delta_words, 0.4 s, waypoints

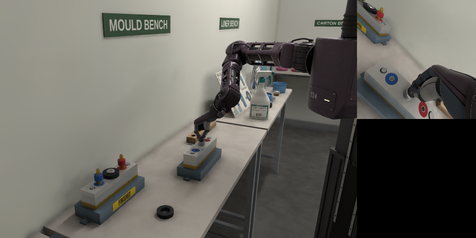R 93 439 1075, -1 100 0, -92 -1 39, 0, tips 13 38 103, 20 43 105, 5 40 104, -8 33 49, -18 33 44. Base. Camera 559, 0 32 95, 100 0 0

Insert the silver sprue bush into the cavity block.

R right 1 down 5 away 1 tipright 1 open 15t499479503i502521503m501521503r500502503l500500502 B500500500
